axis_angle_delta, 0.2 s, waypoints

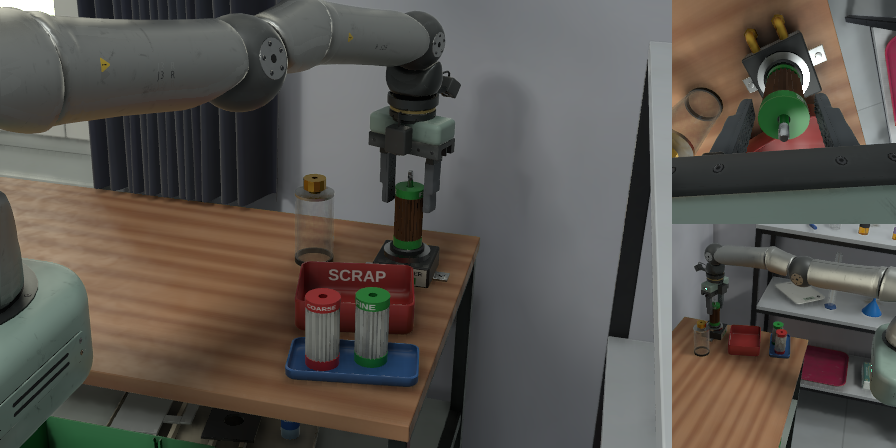R 740 -237 819, 0 0 -100, -31 -95 0, 56. Base. Camera -535 -497 1336, 88 25 -40, 28 -96 2

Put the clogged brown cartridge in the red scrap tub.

position: 0.0 0.0 0.0; rotation: 0.37 0.93 -0.01 0.1; gripper: 1.6
base: 0.0 0.0 0.0
